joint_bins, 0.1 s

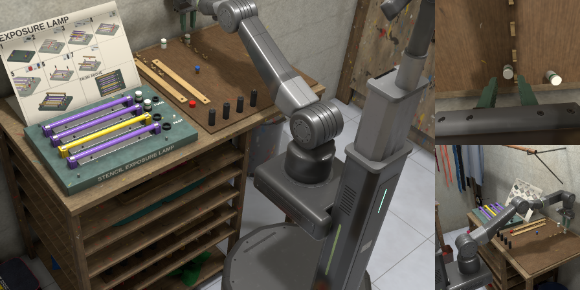R joints 2 72 11 0 97 -2, 818 -89 81, 0 0 -100, -1 100 0, 33. Torso joints 354. Base. Camera -714 1057 1135, 57 -50 -65, -62 -78 5

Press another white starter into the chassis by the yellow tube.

128 128 128 128 128 128 78 128 128 128 128
